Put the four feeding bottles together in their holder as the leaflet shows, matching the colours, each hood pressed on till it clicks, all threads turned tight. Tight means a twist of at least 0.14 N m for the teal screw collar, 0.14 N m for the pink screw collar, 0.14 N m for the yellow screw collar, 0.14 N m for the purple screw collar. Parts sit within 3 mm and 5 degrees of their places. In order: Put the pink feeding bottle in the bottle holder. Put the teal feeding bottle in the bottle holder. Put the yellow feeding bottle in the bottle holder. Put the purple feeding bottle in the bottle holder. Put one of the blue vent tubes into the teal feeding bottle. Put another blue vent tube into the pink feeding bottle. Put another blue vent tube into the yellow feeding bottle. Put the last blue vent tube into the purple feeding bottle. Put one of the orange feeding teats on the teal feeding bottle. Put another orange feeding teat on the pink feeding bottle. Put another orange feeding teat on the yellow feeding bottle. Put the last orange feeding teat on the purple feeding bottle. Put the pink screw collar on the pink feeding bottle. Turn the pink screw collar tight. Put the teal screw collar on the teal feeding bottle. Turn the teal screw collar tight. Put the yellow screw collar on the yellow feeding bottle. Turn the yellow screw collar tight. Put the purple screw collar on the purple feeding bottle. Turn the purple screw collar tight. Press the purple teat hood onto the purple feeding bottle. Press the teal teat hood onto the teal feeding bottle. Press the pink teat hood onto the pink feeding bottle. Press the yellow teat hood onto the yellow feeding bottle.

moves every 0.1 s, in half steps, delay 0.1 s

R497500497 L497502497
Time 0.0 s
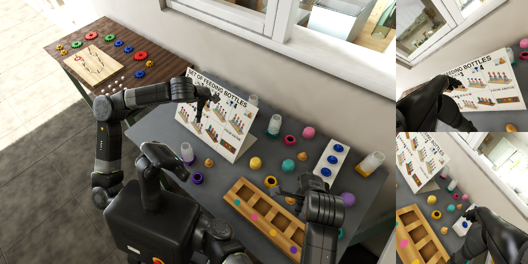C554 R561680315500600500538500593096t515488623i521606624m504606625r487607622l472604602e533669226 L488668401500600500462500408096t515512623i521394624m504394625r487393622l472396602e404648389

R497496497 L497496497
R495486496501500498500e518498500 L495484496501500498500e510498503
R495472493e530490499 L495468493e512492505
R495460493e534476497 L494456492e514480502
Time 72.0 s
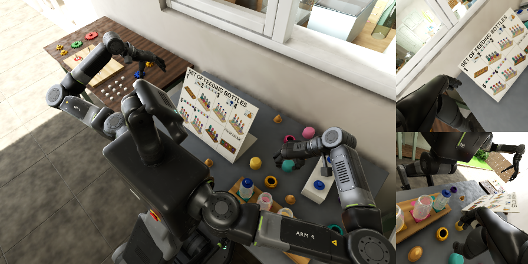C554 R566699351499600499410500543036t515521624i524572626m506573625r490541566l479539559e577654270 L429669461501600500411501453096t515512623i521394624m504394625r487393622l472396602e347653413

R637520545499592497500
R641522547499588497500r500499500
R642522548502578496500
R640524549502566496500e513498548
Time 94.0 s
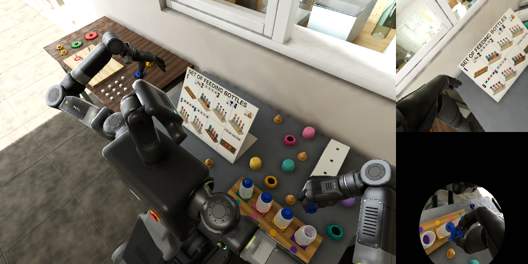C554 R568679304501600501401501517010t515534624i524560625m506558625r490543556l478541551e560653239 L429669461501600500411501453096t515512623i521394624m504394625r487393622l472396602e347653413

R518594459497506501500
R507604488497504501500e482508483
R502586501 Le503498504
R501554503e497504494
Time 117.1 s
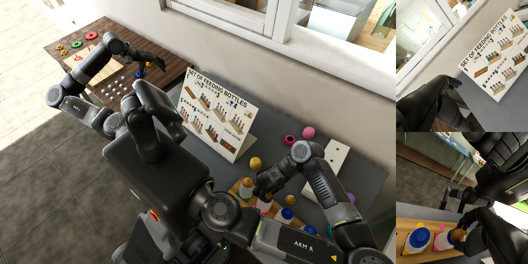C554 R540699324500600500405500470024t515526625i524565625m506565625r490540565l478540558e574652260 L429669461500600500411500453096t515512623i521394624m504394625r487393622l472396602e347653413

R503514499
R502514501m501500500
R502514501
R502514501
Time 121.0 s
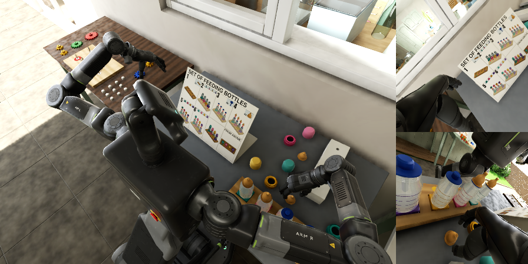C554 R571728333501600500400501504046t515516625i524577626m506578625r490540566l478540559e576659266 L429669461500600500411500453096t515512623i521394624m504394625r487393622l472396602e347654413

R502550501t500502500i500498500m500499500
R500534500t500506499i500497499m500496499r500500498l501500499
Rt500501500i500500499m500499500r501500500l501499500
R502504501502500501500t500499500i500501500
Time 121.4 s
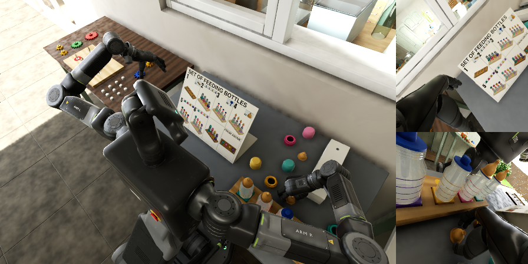C554 R571737332500600499400500504038t515520624i524573625m506575625r490540566l478540559e576662268 L429669461500600500411500453096t515512623i521394624m504394625r487393622l472396602e347654413

Rr500500501
R502502501
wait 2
R500502500t500503500i500497500m500497500
Rt500505500i500495500m500495500
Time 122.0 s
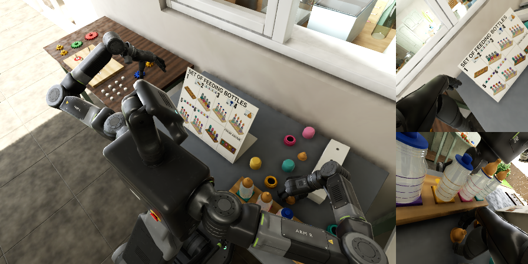C554 R571737333500600500400500504040t515520624i524574625m506575625r490540566l479539559e576662268 L429669461500600500411500453096t515512623i521394624m504394625r487393622l472396602e347654413

Rt500505500i500495500
Rt500504500i500495500m500495500
Rt500499500i500499500m501500500
Rt500504499i500498499m500498499r500500499
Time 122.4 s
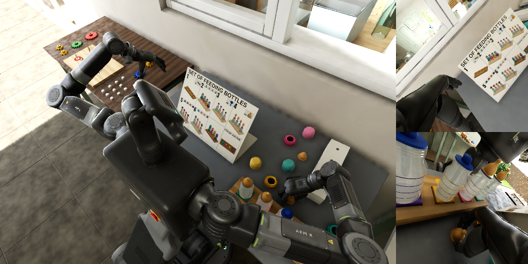C554 R571737333500600500400500504028t515525624i524568625m506569625r490540566l479539559e576662268 L429669461500600500411500453096t515512623i521394624m504394625r487393622l472396602e347654413

Rt500501500i500499500m500498500r499500500
Rt500502500m500499500
Rt500505499i499497500m500498500r500501499l500501499
Rr500500497l500500497
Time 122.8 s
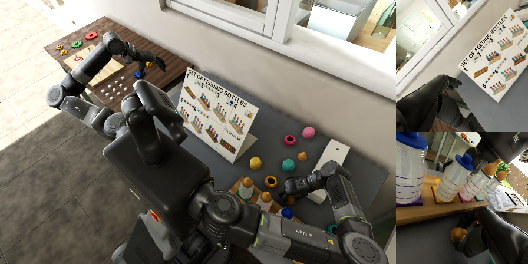C554 R571737333500600500400500504026t515526624i524567625m506567625r490540566l479539559e576662268 L429669461500600500411500453096t515512623i521394624m504394625r487393622l472396602e347654413

Rt500504499
Ri500497499m500498499r500500497l501500497
Rt501505499i500496499m500497499r500500497
Rt501506499l501501498
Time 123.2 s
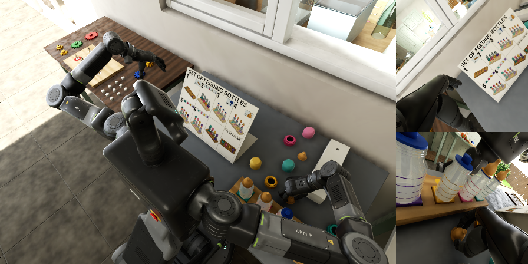C554 R571737332500600500400500504024t515527624i524566625m506567625r490540562l479539556e576662268 L429669461500600500411500453096t515512623i521394624m504394625r487393622l472396602e347654413

Rr500500497l500501498
Rl500500498
R502498501r500501498l500501498
R502480501
R500452500500498500500t500504500
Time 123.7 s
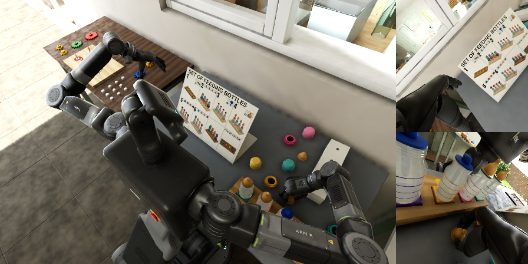C554 R571737333500600500400500504023t515528624i524566625m506566625r490540559l479540553e576662268 L429669461500600500411500453096t515512623i521394624m504394625r487393622l472396602e347654413

R499416497500496500500m500498500r500502499
R497386494500492500500t500503499e494464478
R489368483499490502500i500498500m500499500r500501501l500500501e492458473
R479368468499486502500t501503499
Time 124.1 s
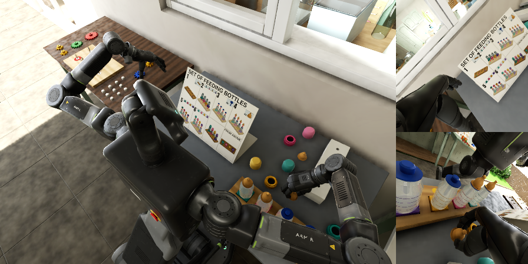C554 R571722332500600501400500502023t515528624i524565625m506566625r490542558l479541552e575658264 L429669461500600500411500453096t515512623i521394624m504394625r487393622l472396602e347653413

R464386441497484501500t501502500i500499500r500499502l500499502
R450404420498484499500r500499502
R440434406497488501500t500501500m500501500l501499502
R442464407499490502500r500500502
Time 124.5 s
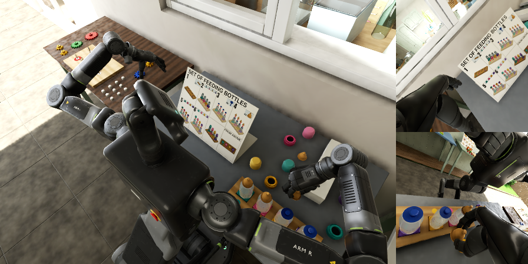C554 R564698322501600501400501491023t515527624i524565625m506566625r490541560l478540554e571653254 L429669461500600500411500453096t515512623i521394624m504394625r487393622l472396602e347654413

R459506437i500499500l500500502
R481536472t500500499r500500502
R496538495l500500502
Ri500499500r500499502
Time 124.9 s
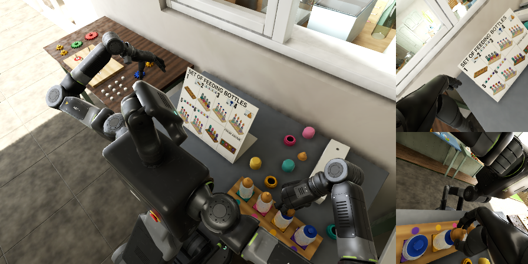C554 R555695309501600501401501487024t515527624i524566626m506567625r490541562l478540556e563654243 L429669460501600500411501453096t515512623i521394624m504394625r487393622l472396602e347654413

Rt501504500i499498500m500498500r500500501
Rt501508499i499496499m500496499r500500498l500500498
Rt501509499
Rt501507499i500495499r500500497l501501498
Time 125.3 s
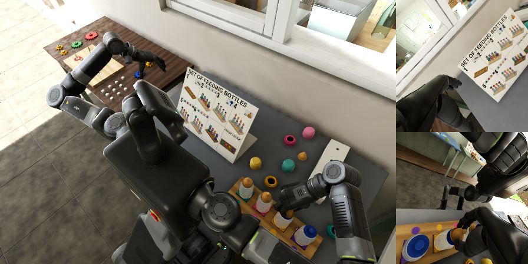C554 R555698309500600500401500487023t515528624i524565626m506566625r490541563l479540557e563654242 L429669461500600500411500453096t515512623i521394624m504394625r487393622l472396602e347654413

Rt500503499i500497499m500498499r500500497l501501498
R504508502t500502500m500499500r499501498l500501498
R504512502t500501500i499498499r500501500l500500499
R504514502i499499500r500500502l500499501
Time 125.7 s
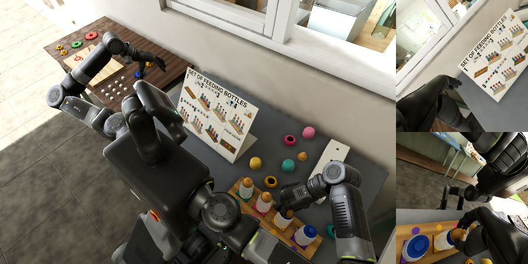C554 R555698309500600500401500487022t515528624i524565625m506565625r490541560l479541554e563654242 L429669461500600500411501453096t515512623i521394624m504394625r487393622l472396602e347654413

R504514502m500501500l500499502
R502514501t500501500i500499500r500499503l500499503
R502514501
R502514501m500499500
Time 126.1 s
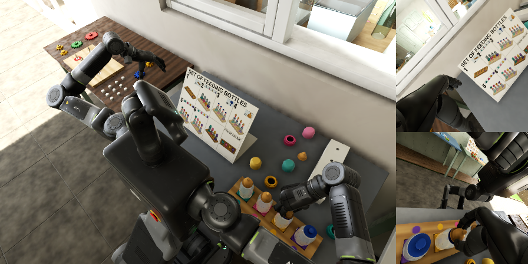C554 R556700309500600500401500487023t515527624i523565626m506566625r490541561l478540555e563654243 L429669461500600500411501453096t515512623i521394624m504394625r487393622l472396602e347654413

R502514501r500500501l501500501
Ri500499500r500500501
R502506501
Rr500500501l500500501
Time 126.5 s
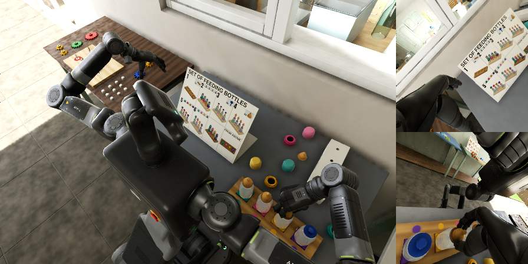C554 R556702309500600500401500487024t515526625i524565626m506565625r490540564l479539558e563654243 L429669461500600500411501453096t515512623i521394624m504394625r487393622l472396602e347654413

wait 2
Rt500501500
Rt501500500i500499500
Rt500499500i500501500m500501500l500500499
Rt500498500i500502500m500502500
Rt500497500i500503500m500503500
Rt500497500i500504500m500504500
Rt500493500i500509500m500508500l500500501
R502494501t500492500i500511500m500510500r500500501
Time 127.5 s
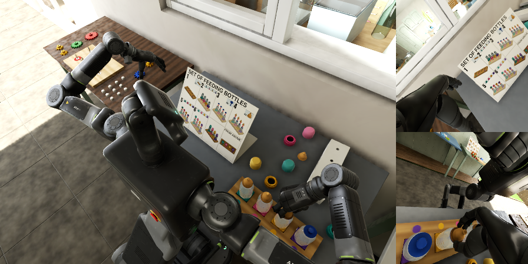C554 R556702309500600500401500487031t515523625i524569626m506569625r490540565l478539558e563654243 L429669461500600500411500453096t515512623i521394624m504394625r487393622l472396602e347654413

R502474501500504500500
R507454513500508500500l501500501
R520444538500516500500
R538456569500522500500
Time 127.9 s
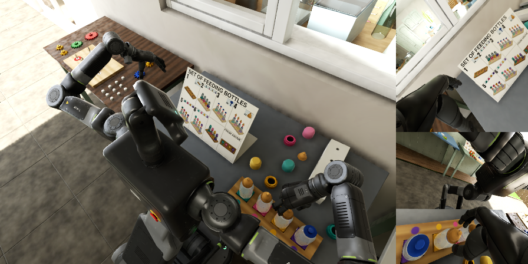C554 R556696310500600500400500491048t515516625i524579626m506578625r490540566l479539559e563654243 L429669461500600500411501453096t515512623i521394624m504394625r487393622l472396602e347654413

R553492600499530502500i500499499e548484574
R563524619499538502500
R567540623500546500500
R568544626501554498500
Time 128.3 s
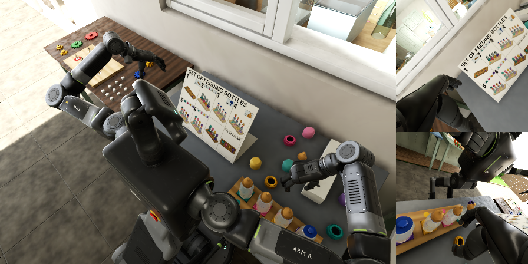C554 R567694329499600499401499513048t515515625i524578625m506578625r490541566l479539559e571651255 L429669461501600500411501453096t515512623i521394624m504394625r487393622l472396602e347653413

R568544626501558498500
R568544626501558498500e526502582
R569542624501558498500e522500585
R569544624502554496500e516504587
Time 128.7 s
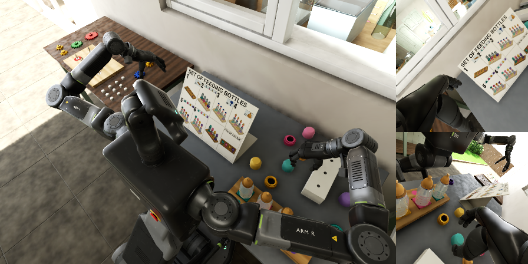C554 R580702354499600499413499549048t515515625i524578625m506578625r490541566l479539559e578653272 L429669461500600500411500453096t515512623i521394624m504394625r487393622l472396602e347653413

R567548623502548496500e512512595
R560562611501538498500e505520594
R549586589501530498500e499532581
R534600559501524498500e497538560
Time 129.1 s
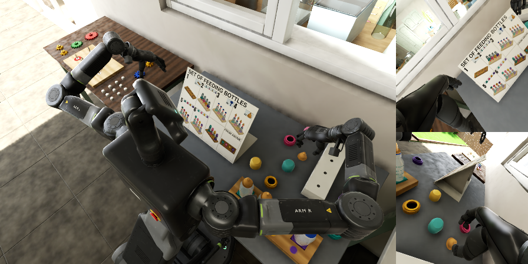C554 R593712377499600499431500573048t515515625i524578625m506578625r490541566l479539559e581655291 L429669461500600500411500453096t515512623i521394624m504394625r487393622l472396602e347653413

R518588530502516496500
R507566508
R503534499
hold
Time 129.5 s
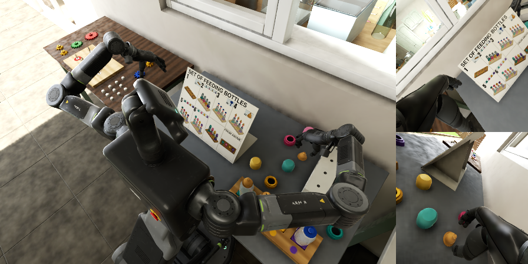C554 R597727383500600499438500579048t515515625i524578625m506578625r490541566l479539559e580662300 L429669461500600500411500453096t515512623i521394624m504394625r487393622l472396602e347653413

hold
hold
R501502498500502500500
R501504498t500502499i500499500m500498500
R500518496m500499500
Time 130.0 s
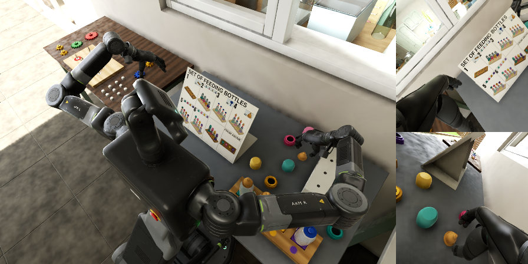C554 R597727383500600500439500579048t515515625i524578625m506578625r490541566l479539559e580663300 L429669461500600500411500453096t515512623i521394624m504394625r487393622l472396602e347653413

R500538496t500507499i499497500m500497499r500500499l500500499
R500550496t500502500i500497500m500497500r500500501l500500501
R501550498t500503500i500499500m500498500r499500500l500500501
R501536498t500499501m500500501r500500501l500500501
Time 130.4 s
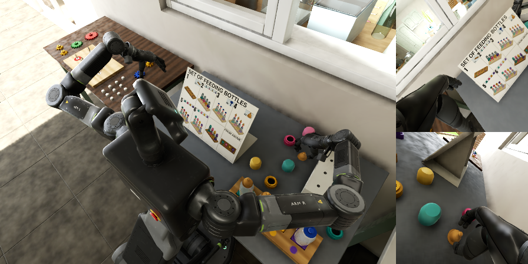C554 R596734382500600500439500579040t515520624i524575625m506575625r490540566l479539559e580666300 L429669461500600500411500453096t515512623i521394624m504394625r487393622l472396602e347653413

Rt500501500i500499500m500499500
Rt500499500m500499500
hold
hold
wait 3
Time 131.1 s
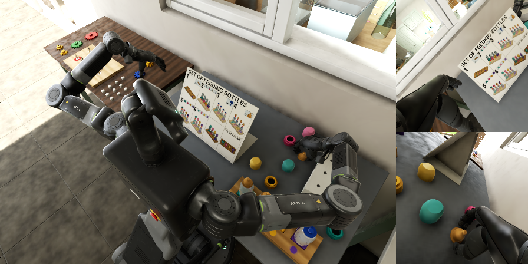C554 R597737382500600500439500579040t515519624i524574625m506574625r490540566l479539560e579668301 L429669461500600500411500453096t515512623i521394624m504394625r487393622l472396602e347653413

R499500497
hold
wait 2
Rt500504500i500497500m500496500
Rm500495500
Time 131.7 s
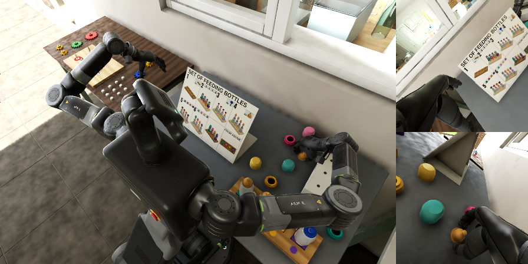C554 R596737382500600500439500579040t515519624i524574625m506574625r490540566l479539560e579668300 L429669461500600500411500453096t515512623i521394624m504394625r487393622l472396602e347653413

Rt500504500i500496500m500495500
Rt500504500i500497500m500495500
Ri500497500
Rt500504500i500497500
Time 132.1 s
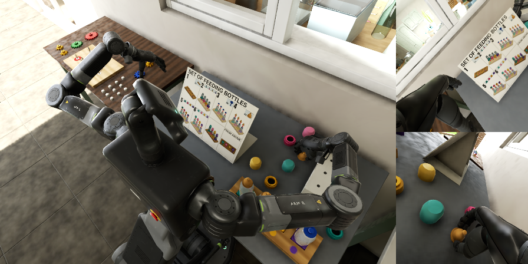C554 R596737382500600500439500579029t515524624i524569625m506567625r490540566l479539560e579668300 L429669461500600500411500453096t515512623i521394624m504394625r487393622l472396602e347653413

Ri500499500r500500499
Rt500506499i500498500m500497499r500500498l500500498
Rt500504499i500499500r500500497
R500492500t500504499m500496499r500500497l501500497
R501472498i500499500r500500497
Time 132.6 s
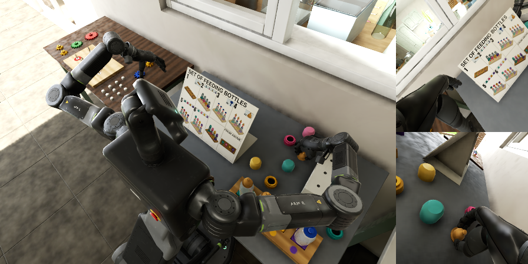C554 R596737382500600500439500579024t515527624i524567625m506567625r490540564l479539558e579668300 L429669461500600500411500453096t515512623i521394624m504394625r487393622l472396602e347653413

R498442487500498500500r500500497l501500498e508462477
R494416469l500501498e509448455
R486406442500496500500m500496499r499501498e506444426
R477418412502496501500e500454400
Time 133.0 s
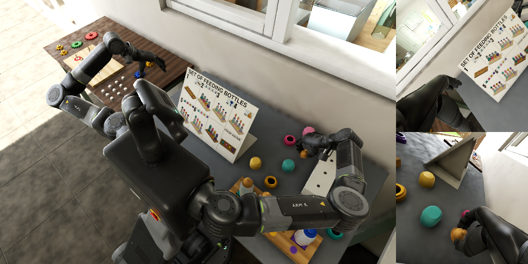C554 R596727380500600499438501579024t515527624i524566625m506566625r491540561l479539556e580662296 L429669461500600500411500453096t515512623i521394624m504394625r487393622l472396602e347653413

R469438390499494502500t500504499i500499500l500501499
R469450378499492502500t500505499r500501499
R468456375499492502500i500498500m500496499r500501498l500500498
R467458373499492502500t500505499
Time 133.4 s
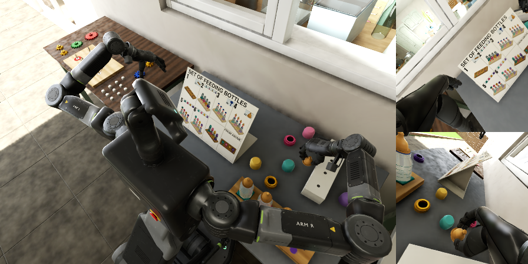C554 R590712360500600500435500576023t515527624i524566625m506565625r490541560l479541554e578656274 L429669461500600500411500453096t515512623i521394624m504394625r487393622l472396602e347653413

R466460374499490502500l500500499
R466460374499490502500i500499500
R468460375499490502500t500503500i499500500m500497499r500500501l501500501
R467460377499492502500t500502500i500501500r500499502
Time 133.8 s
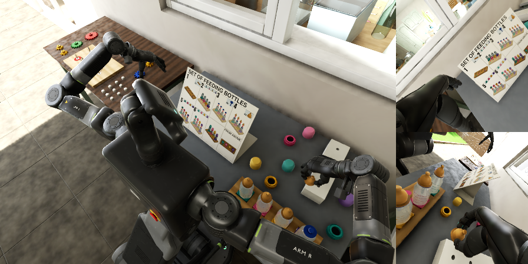C554 R583703335501600500431500572022t515528624i524565625m507565625r490542558l478541553e569653252 L429669461500600500411500453096t515512623i521394624m504394625r487393622l472396602e347653413

R467460377499492502500t500501500m500498499r500499503l501499502e429502409
R468460375499494502500l500499502e423510417
R470468381499494502500r500500502l500499502e423516428
R472484389t500501500r500500502l500500502
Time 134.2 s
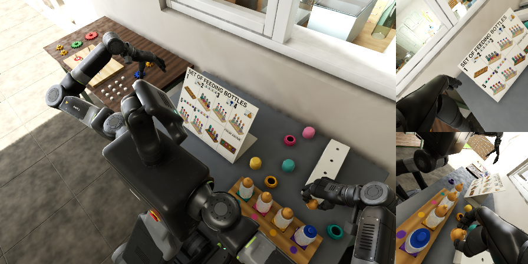C554 R576695311501600500428500569024t515527624i524566625m507565625r490541561l479540555e554654233 L429669461500600500411500453096t515512623i521394624m504394625r487393622l472396602e347653413

R480510416499496502500i500501500r500500502
R491532454m500499500r500499502l500500502
R499538486
hold
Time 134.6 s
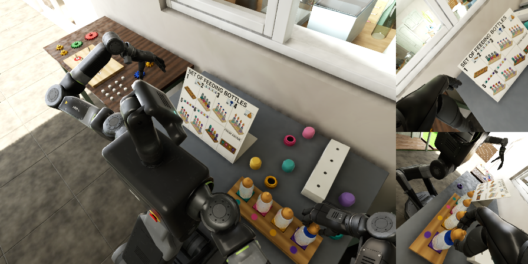C554 R571695294501600501426500567025t515526625i524567625m507565625r490541563l478540557e541656224 L429669460501600500411501453096t515512623i521394624m504394625r487393622l472396602e347653413

Rr500500501
Rt500501500
hold
hold
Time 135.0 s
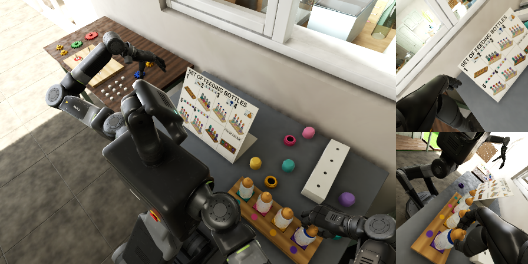C554 R571698294500600500426500567025t515526625i524567625m507565625r490540565l478539558e541655224 L429669461500600500411500453096t515512623i521394624m504394625r487393622l472396602e347653413

hold
R503504504
R502504505
hold
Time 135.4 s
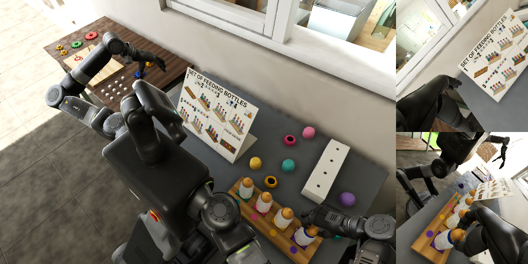C554 R571698294500600500426500567025t515526625i524567625m507565625r490540565l478539558e541655224 L429669461500600500411501453096t515512623i521394624m504394625r487393622l472396602e347653413

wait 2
R502506501l501500501
R499510502
R499512502
R499512502
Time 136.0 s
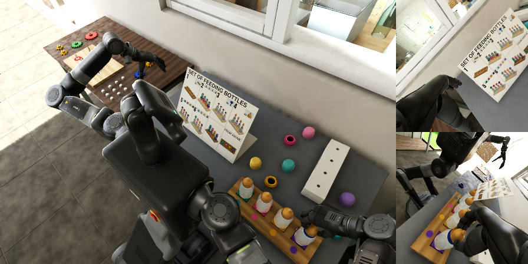C554 R571698294500600500426500567025t515526625i524567625m507565625r490540565l479539559e541655224 L429669461500600500411501453096t515512623i521394624m504394625r487393622l472396602e347653413

R501514503
R502514501
R502514501
R502514501
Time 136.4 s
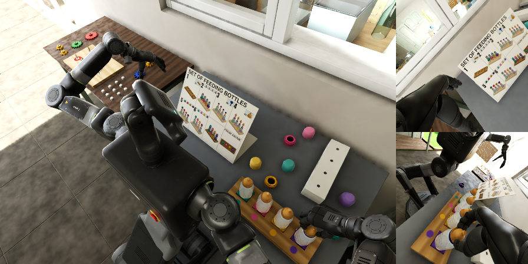C554 R571700294500600500426500567025t515526625i524567625m507565625r490540565l479539559e541655224 L429669461500600500411501453096t515512623i521394624m504394625r487393622l472396602e347653413

R501512503
hold
hold
hold
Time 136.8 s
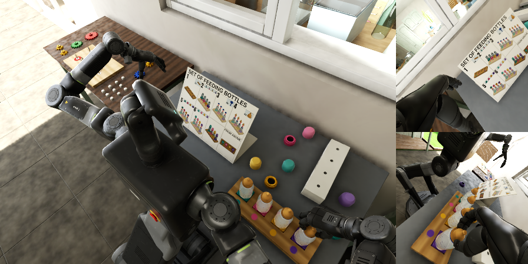C554 R571702294500600500426500567026t516525625i524567625m507565626r490540565l479539559e541655224 L429669461500600500411500453096t515512623i521394624m504394625r487393622l472396602e347653413

Rt500501500m500499500
Rt501500500m500499500
Rt500499500i500501500m500501500
Rt500498500i500502500m500502500
Rt500497500i500503500m500503500
Rt500497500i500504500m500504500
Rt500493500i500508500m500509500r500500501
R502494501t500489500i500513500m500514500
R502474501t500485500i500516500m500517500
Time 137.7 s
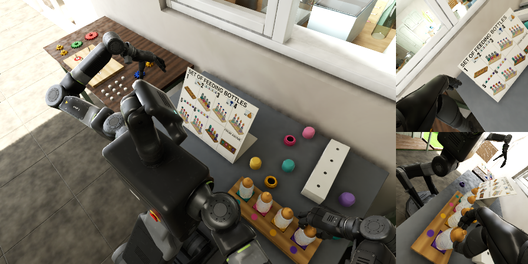C554 R571702294500600500426500567035t515521625i524572625m507571626r490540565l479539559e541655224 L429669461500600500411500453096t515512623i521394624m504394625r487393622l472396602e347653413

R502456513t500486500i500514500m500514500
R506446540499502502500i500507500
R511458572497504501500
R516492604
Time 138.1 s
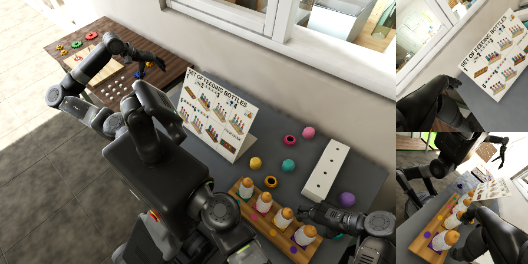C554 R571694297500600500426500568069t515505625i524589625m507589626r490540566l479539559e543655225 L429669460500600500411501453096t515512623i521394624m504394625r487393622l472396602e347653413

R519526624500504500500
R518542633502506501500
R518544633503506499500
R517544635501508498500
